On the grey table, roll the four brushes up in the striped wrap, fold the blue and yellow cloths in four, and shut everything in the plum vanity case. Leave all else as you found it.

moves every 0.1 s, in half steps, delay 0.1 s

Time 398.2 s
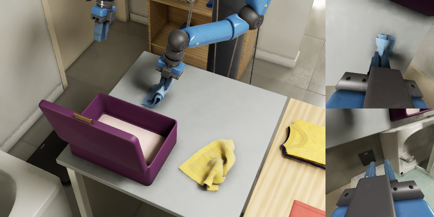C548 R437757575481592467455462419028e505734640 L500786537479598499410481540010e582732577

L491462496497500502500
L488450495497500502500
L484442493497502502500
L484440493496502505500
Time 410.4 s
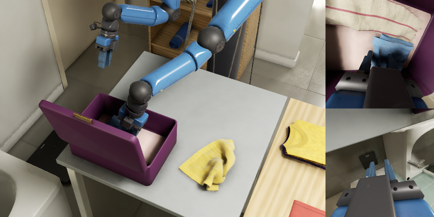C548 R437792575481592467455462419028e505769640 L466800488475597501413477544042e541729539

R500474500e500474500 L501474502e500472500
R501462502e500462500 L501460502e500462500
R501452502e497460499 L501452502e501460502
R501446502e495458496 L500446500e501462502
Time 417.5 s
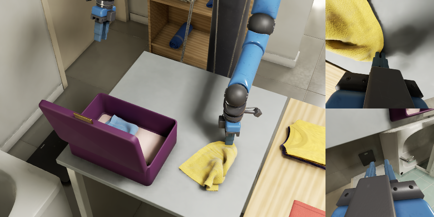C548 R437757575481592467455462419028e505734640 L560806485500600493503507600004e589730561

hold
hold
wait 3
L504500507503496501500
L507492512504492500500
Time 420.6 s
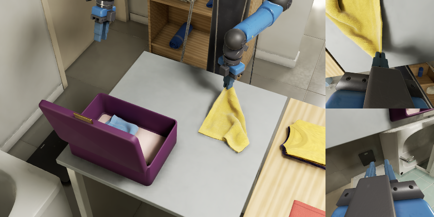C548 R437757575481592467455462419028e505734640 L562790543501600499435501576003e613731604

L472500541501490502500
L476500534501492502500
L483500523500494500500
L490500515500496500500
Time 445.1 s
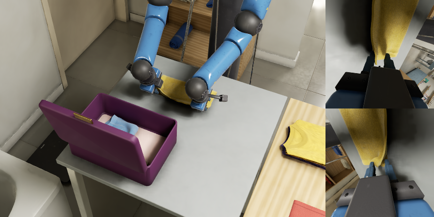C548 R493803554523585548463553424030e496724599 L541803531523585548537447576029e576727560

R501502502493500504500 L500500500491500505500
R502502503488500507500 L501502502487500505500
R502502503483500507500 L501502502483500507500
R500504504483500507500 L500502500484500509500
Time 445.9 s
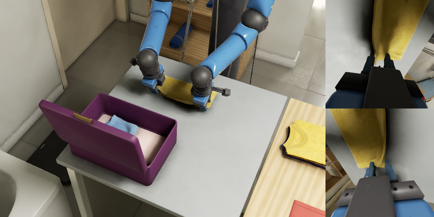C548 R493804554514595529459533415030e499729612 L541804530514595529541468585029e584731570

R490500478490500506500 L491502480490500506500
R489500476491500505500 L491502480490500503500
R490500478495500503500 L492500482494500501500
R491500484497500502500 L492500486497500502500
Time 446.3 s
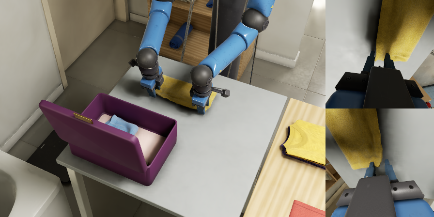C548 R490805549511597522457525413030e500730612 L539805526511597522542476587029e585732571

R493500488497500502500 L494500490497500502500
L497500495
hold
hold
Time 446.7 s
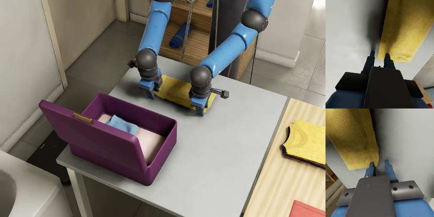C548 R489805547510597521457523413030e499729611 L538805524510597520542478588029e584731570

R499486498498500501500 L499486498498500501500
R495472496494500501500 L498472497497498502500
R488460500490500503500 L499462498493490504500
R479454507490502506500 L502460503492482502500
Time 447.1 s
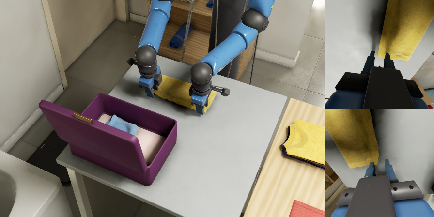C548 R488801546509598518457520412030e499730612 L537801523509598518541480589029e585732571

R471456514490502506500 L507468508494474501500
R470466519491502505500 L508478510494468501500
R470474519491502505500 L509486511496466500500
R469476518491502505500 L507488512496466500500
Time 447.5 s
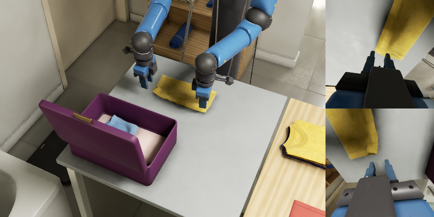C548 R482792549505599510455511411030e500732620 L539794525504599514521485597029e589733576

R467478519491504505500 L507490512496466500500
R468478520491504505500 L510490513497466499500
R468476520491502505500 L510490513497466499500
R468474520492502507500 L508490514497466499500
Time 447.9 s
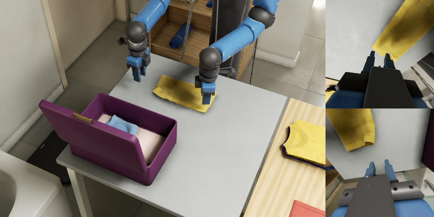C548 R475787553502600502453503412030e500733626 L540792527501599512495488599029e593734580

R466474521492502507500 L507492512496466500500
R464474522491502505500 L509494511497466499500
R462472521490502506500 L509496511497466499500
R460470522490502506500 L508498514498468501500
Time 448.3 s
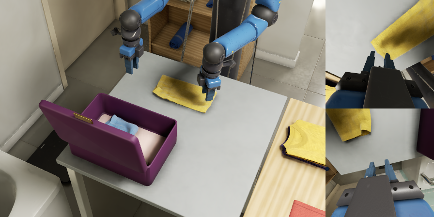C548 R467781558497600495451495413030e501734632 L542790530498600509469491595029e596734584

R460468522490502506500 L508502514498468501500
R459468525490500506500 L507504512498466501500
R457466526488500507500 L508506514500466500500
R455464525489500509500 L506508515500466500500
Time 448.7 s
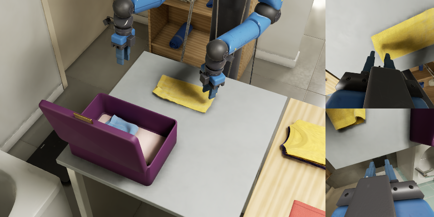C548 R458774563493599487451485414030e503734637 L544791533496600507446492584029e600734588

R453464526489500509500 L506510515501466502500
R451462527486502508500 L508512514501466502500
R453462526486500508500 L508512514501466502500
R454462528489500509500 L506512515501466502500
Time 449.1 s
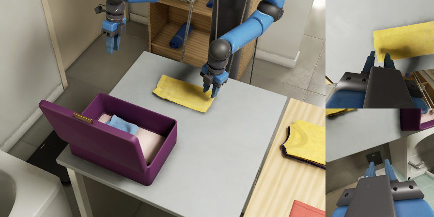C548 R447765569487596477452473416030e505734640 L545793536493600506426491567029e603734591

R459466525489500509500 L505510513501470502500
R463470520490500506500 L506510510501476502500
R474478515493500504500 L504506507500482500500
R483488507 L503504505500488500500
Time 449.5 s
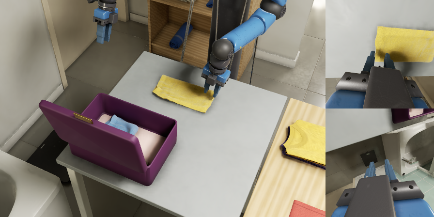C548 R439758574483593469454464419030e505734640 L546796539491599505414490549029e606734594

R492496502498500501500
hold
hold
hold
L500506500500500500511
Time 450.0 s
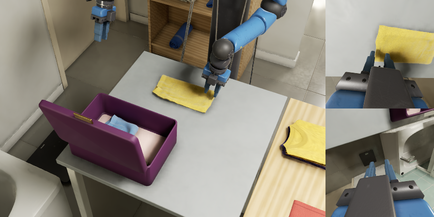C548 R437757575482593468454463419030e505734640 L547796539491599505412490546029e606733595

L498512501
L497520502499498498500
L497524504499496498500
L497526504
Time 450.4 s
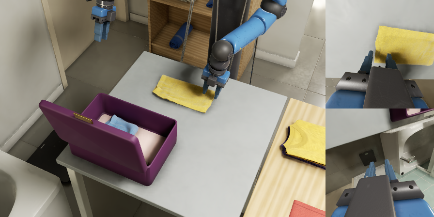C548 R437757575482593468454463419030e505734640 L546799539491600504412490546040e606733595

L499528503500498500500
L498524501499498498500
L498520501499498498500
L498514501500498500500
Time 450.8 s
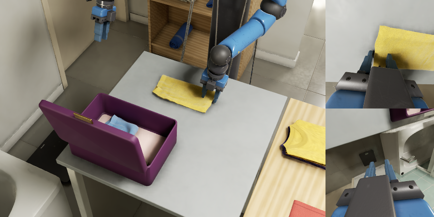C548 R437757575482593468454463419030e505734640 L546805540492600504411491544040e606734594

L498508501
hold
hold
L500502500500500500493
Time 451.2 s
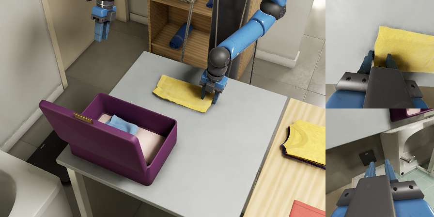C548 R437757575482593468454463419030e505734640 L545806540492600504410491543040e606734594

hold
hold
hold
L503504501499500498493
hold
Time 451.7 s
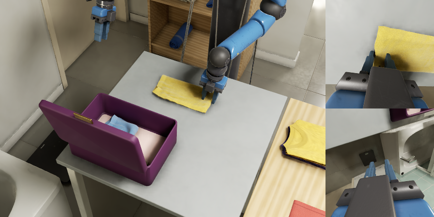C548 R437757575482593468454463419030e505734640 L545806540491600504410491543033e606734594

L503504501501500497493
hold
L502504499500500500493
hold
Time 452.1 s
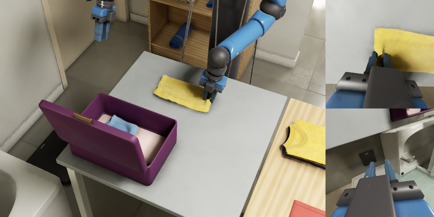C548 R437757575482593468454463419030e505734640 L545806540492600504410491543021e605734593

L503504501499500498494
hold
L503506501502500499497
hold
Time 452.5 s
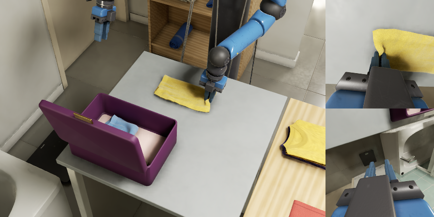C548 R437757575482593468454463419030e505734640 L545806540492600503410491543009e606734594

L503504501499500498497
L503504501499500498500
hold
hold
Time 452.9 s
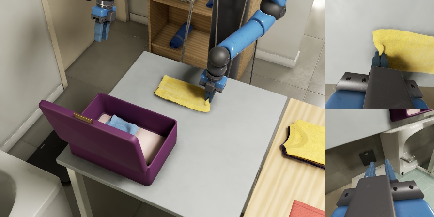C548 R437757575482593468454463419030e505734640 L545806540492600503410491543005e606734594

hold
L503506501502500499504
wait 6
L503500501499500498500
L501496502
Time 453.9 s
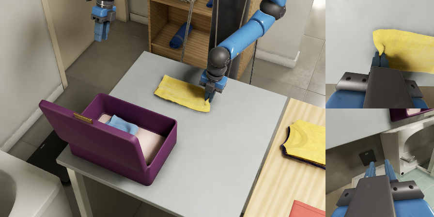C548 R437757575482593468454463419030e505734640 L545806540492600504410491543005e605734593

L499488503
L495478503
L493472504
L493470504499500498500
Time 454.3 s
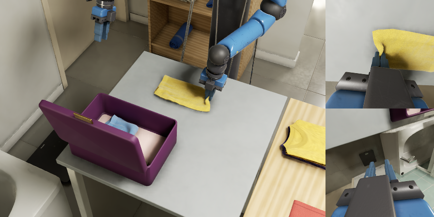C548 R437757575482593468454463419030e505734640 L545803540492600504410492543005e606734594

L495470503
L494472501
L494478501
L497484502
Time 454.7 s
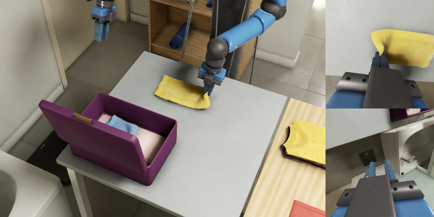C548 R437757575482593468454463419030e505734640 L543797541493600503410493543005e606734593

L498490501
hold
L500500500
L500500500499500498500
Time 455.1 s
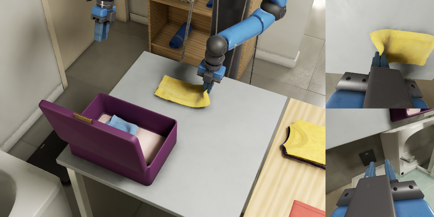C548 R437757575482593468454463419030e505734640 L543795541493600503410493543005e606734593

hold
L500500500
L500500500
L497496502
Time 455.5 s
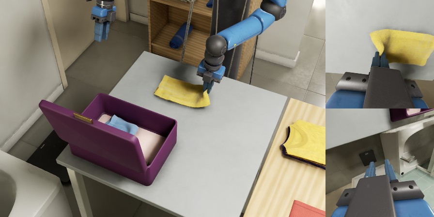C548 R437757575482593468454463419030e505734640 L543795541494600503410493543005e606734593

L491488505
L483480507499500498500
L476472511499500494500
L474468515499500494500
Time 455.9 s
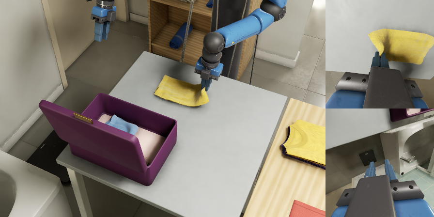C548 R437757575482593468454463419030e505734640 L540792543495600502410495543005e605734592

L470468517497500495500
L468472516497500495500
L466476517499502494500
L464482518498502492500
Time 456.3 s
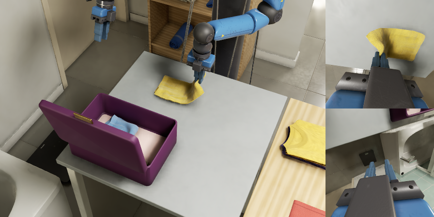C548 R437757575482593468454463419030e505734640 L533785546500600500410500543005e602734589

L462488519495500491500
L460492518495500491500
L460494518498500492500
L461498520497500490500
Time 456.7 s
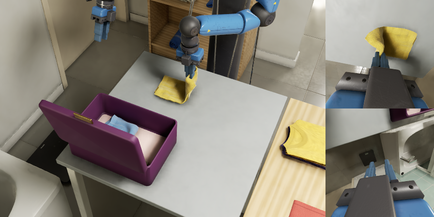C548 R437757575482593468454463419030e505734640 L525783550506600497410507543005e594734585

L461500520495500491500
L461502520495500491500
L461504520497500490500
L461506517497500490500
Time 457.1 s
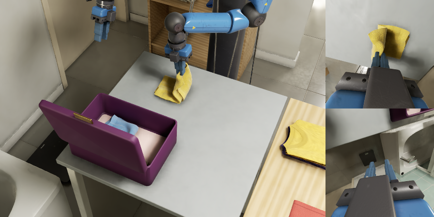C548 R437757575482593468454463419030e505734640 L516783554513599494411515543005e585733582

L461510517494502490500
L464516518494502490500
L466520517494500490500
L468524516494500490500
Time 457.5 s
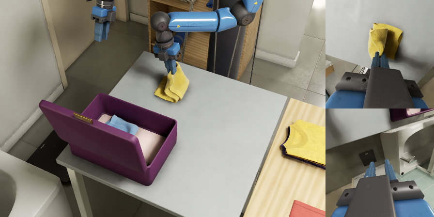C548 R437757575482593468454463419030e505734640 L507786558522597490413524542005e574731581

L469528515494500490500
L473532513494500490500
L478534510496500489500
L490536506497500490500
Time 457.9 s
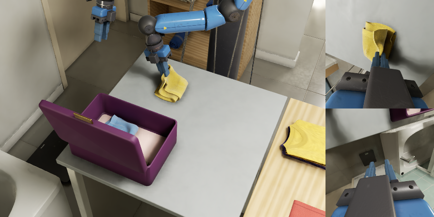C548 R437757575482593468454463419030e505734640 L501793561530594485415534541005e563727581

L497536502496500493500
L502530499497500495500
L502522499497500495500
L502516499
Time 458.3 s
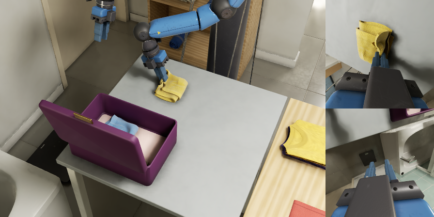C548 R437757575482593468454463419030e505734640 L500800562536592483417539540005e556723581

L502510499
hold
hold
hold
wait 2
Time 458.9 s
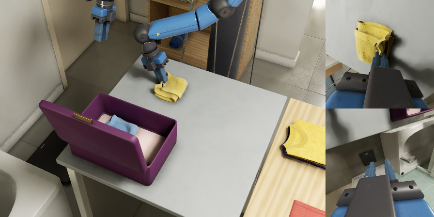C548 R437757575482593468454463419030e505734640 L500801561536592482417540540005e554722581

L502502499499502498538
hold
L501502502500500500500
hold
hold
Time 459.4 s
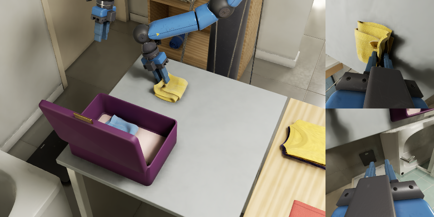C548 R437757575482593468454463419030e505734640 L500802561537591482418541540029e554722581

hold
hold
hold
hold
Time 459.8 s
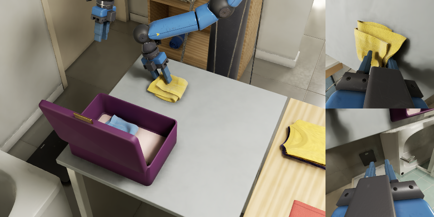C548 R437757575482593468454463419030e505734640 L500802561537591482418541540043e554722581

hold
L495488503501500502500
L490474506503500505500
L486456508507500512500
L490444506508500518500
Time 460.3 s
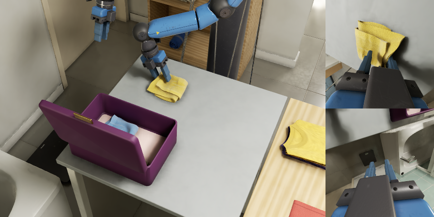C548 R437757575482593468454463419030e505734640 L499799562535592483417539540043e555723581

L510452494509498525500
L533466481509498529500
L545480475510498531500
L547492474510496531500
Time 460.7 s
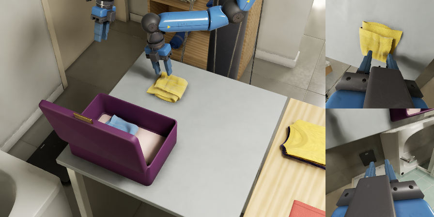C548 R437758575482593468454463419030e505734640 L501789561518598490411520542043e569729581

L547508474510496531500
L545522477509496529500
L542528481508496527500
L535526485508496523500
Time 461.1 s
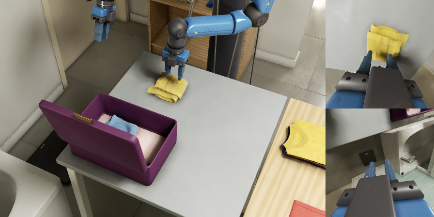C548 R437757575482593468454463419030e505734640 L511790555494600498408496540043e590734584

L524518489505496518500
L515512494503498510500
hold
hold
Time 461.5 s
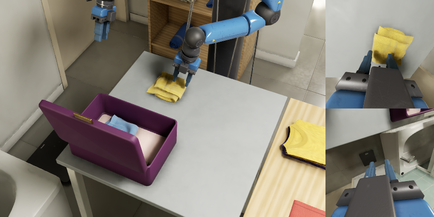C548 R437757575482593468454463419030e505734640 L517795553481598502409481537043e600734587

hold
L501504497
L501510497500498500500
L500516496
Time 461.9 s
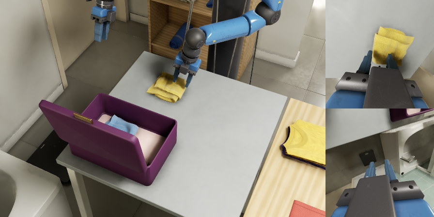C548 R437757575482593468454463419030e505734640 L517795553481598502409481537043e600734587

L500520496
L500522496499498498500
L498522497
L498520497
